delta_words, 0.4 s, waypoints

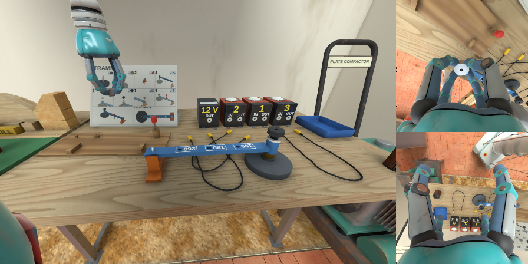R 420 -137 31, 0 100 0, -81 0 59, 126, tips 0 -73 123, 72 0 123, 0 72 123, -72 0 123. L -236 65 368, -1 100 1, 14 -1 99, 20, tips 0 15 122, 17 0 122, 0 -18 123, -17 0 123. Base. Head 36 28. Camera 278, 0 47 88, 100 0 0

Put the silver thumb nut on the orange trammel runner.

R away 1 L right 75 up 6 near 51 ccw 43 close 14t500485492i479500488m500522488r522500487 B500500500
